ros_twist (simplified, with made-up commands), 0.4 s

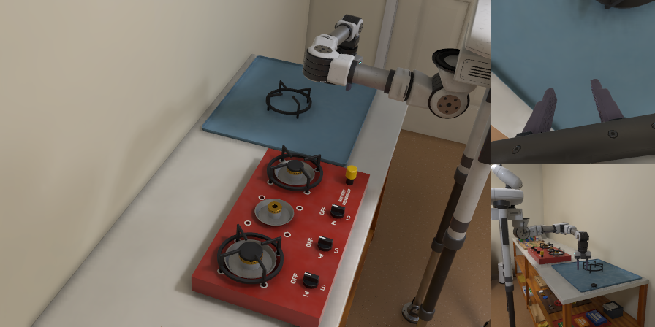R 591 -338 79, 0 1 -100, 93 -37 0, 48. Base. Camera 280 1518 1164, 26 -74 -62, -93 -36 4

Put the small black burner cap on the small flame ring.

twist: {linear: {x: -0.001, y: -0.235, z: -0.034}, angular: {x: -0.02, y: 0.01, z: 0.05}}
gripper: {position: 0.048}
cmd_vel: {linear: {x: 0.000, y: 0.000}, angular: {z: 0.000}}
